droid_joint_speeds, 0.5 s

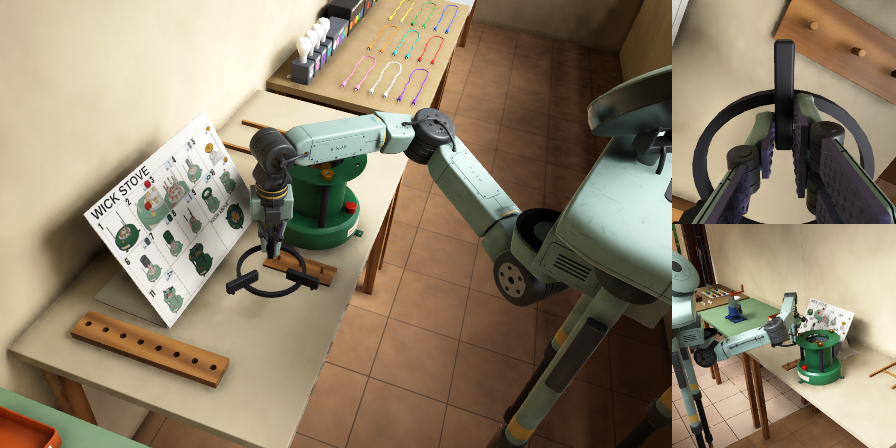R joints 26 105 -84 93 -74 95 113, 719 199 127, 0 0 -100, -70 -71 0, 12. Torso joints 616. Base. Camera 175 835 959, 38 -63 -67, -80 -59 10

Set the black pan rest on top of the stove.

[0.12, 0.24, 0.21, -0.33, 0.19, 0.31, -0.34, 1.00, 0.000, 0.000, 0.000, 0.000]
